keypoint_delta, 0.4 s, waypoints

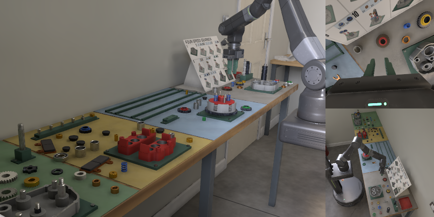R 379 324 1888, 0 100 -1, 82 0 57, 28. Base. Camera 1283, 1 27 96, 100 -3 0

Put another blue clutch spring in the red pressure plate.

R533513615494499516507499488 B500500500
